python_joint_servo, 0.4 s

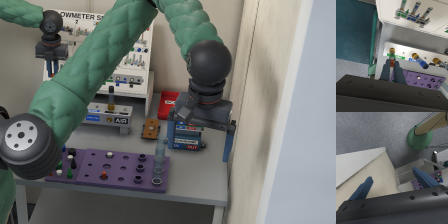R joints 121 14 52 129 49 91 26, 80 -649 565, 0 0 -100, 0 100 0, 110. L joints 109 28 -117 100 104 -70 77, 784 51 230, 0 0 -100, 20 -98 0, 11. Torso joints 760. Base. Camera -871 -811 1272, 82 20 -54, 28 -96 7
right.servo_j([2.112, 0.244, 0.916, 2.259, 0.859, 1.587, 0.457])
right.gripper.move(0.110)
left.servo_j([1.901, 0.488, -2.039, 1.737, 1.816, -1.226, 1.344])
left.gripper.move(0.011)
torso.move(0.760)
base.move(0.000, 0.000, 0.000)

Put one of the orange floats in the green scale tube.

left.servo_j([1.892, 0.491, -2.041, 1.741, 1.802, -1.213, 1.349])
left.gripper.move(0.008)
